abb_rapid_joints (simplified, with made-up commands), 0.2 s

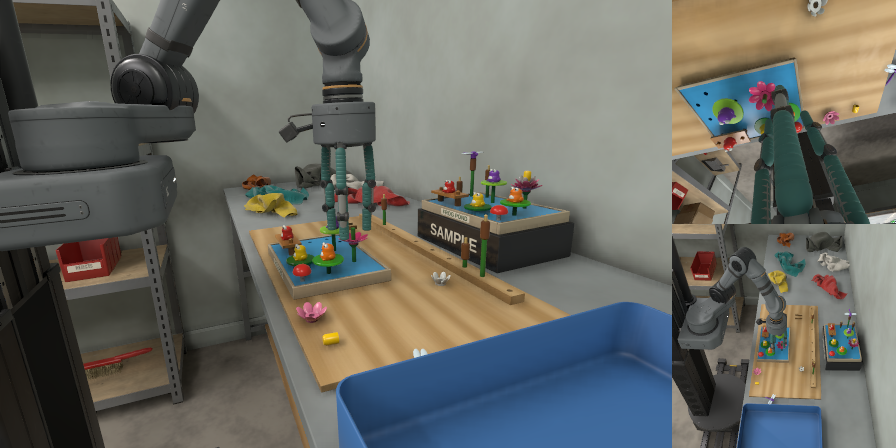R joints -54 82 26 121 -9 38 -68, 429 -17 108, 0 1 -100, 51 -86 -1, 55. Torso joints 762. Base. Camera 220 -595 279, 30 92 -26, 95 -32 -5
MoveAbsJ [-54.0,81.6,26.4,121.2,-9.3,37.9,-68.4], v10, fine, tool0;
g_MoveTo 55.2;
Set_torso [762.4];
Set_base [0.0,0.0,0.0];

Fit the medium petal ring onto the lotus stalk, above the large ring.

MoveAbsJ [-50.5,87.4,23.4,125.7,-8.8,36.1,-76.3], v300, fine, tool0;
Set_base [0.0,0.1,0.0];
